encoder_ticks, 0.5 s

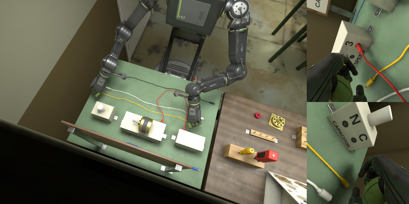R joints 28 31 -15 86 6 -72 1, 576 -412 41, 1 -47 -88, 100 2 0, 13, tips 18 27 107, 17 67 108, 7 43 74, -10 40 66, -22 40 59. L joints 47 25 -56 88 6 -89 35, 575 210 42, -1 47 -88, -100 0 1, 13, tips 18 -27 107, 17 -67 108, 6 -43 74, -10 -40 66, -22 -40 59. Torso joints 448. Base. Camera 925 46 1057, -36 -10 -93, -32 95 2
2368,2403,1878,3029,2115,1224,2059,13,18,27,107,17,67,108,7,43,74,-10,40,66,-22,40,59,2578,2329,1415,3046,2117,1034,2448,13,18,-27,107,17,-67,108,6,-43,74,-10,-40,66,-22,-40,59,448,0,0,2048

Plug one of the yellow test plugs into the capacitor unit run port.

2366,2390,1871,3006,2097,1241,2072,13,18,27,107,17,67,108,7,43,74,-10,41,65,-21,40,59,2564,2329,1412,3034,2109,1057,2455,13,18,-27,107,17,-67,108,6,-43,74,-10,-40,66,-21,-40,59,448,0,0,2048
